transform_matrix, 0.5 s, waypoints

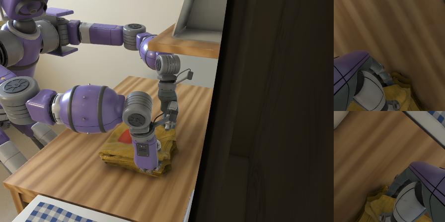R 673 -114 74, -10 78 -62, 16 -60 -78, 23, tips 15 27 124, 21 67 125, 4 65 125, -12 66 121. L 647 34 75, 18 -77 -61, 5 -61 79, 22, tips 15 -29 124, 21 -66 125, 4 -67 125, -12 -66 122. Base. Camera 933 -708 592, -32 81 -49, 92 38 3
right matrix: 0.983 0.160 -0.096 0.673 0.173 -0.600 0.781 -0.114 0.067 -0.784 -0.617 0.074; gripper: 0.023; thumb: 0.015 0.027 0.124; index: 0.021 0.067 0.125; middle: 0.004 0.065 0.125; ring: -0.012 0.066 0.121
left matrix: 0.983 0.050 0.178 0.647 0.171 -0.614 -0.771 0.034 0.071 0.788 -0.612 0.075; gripper: 0.022; thumb: 0.015 -0.029 0.124; index: 0.021 -0.066 0.125; middle: 0.004 -0.067 0.125; ring: -0.012 -0.066 0.122
base: 0.000 0.000 0.000

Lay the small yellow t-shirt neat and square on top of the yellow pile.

right matrix: 0.983 0.160 -0.095 0.673 0.173 -0.600 0.781 -0.113 0.068 -0.784 -0.618 0.073; gripper: 0.010; thumb: 0.015 0.033 0.124; index: 0.021 0.059 0.125; middle: 0.004 0.055 0.125; ring: -0.012 0.056 0.122
left matrix: 0.983 0.050 0.178 0.647 0.171 -0.614 -0.770 0.034 0.071 0.788 -0.612 0.074; gripper: 0.008; thumb: 0.015 -0.036 0.124; index: 0.021 -0.058 0.125; middle: 0.004 -0.059 0.125; ring: -0.012 -0.056 0.122
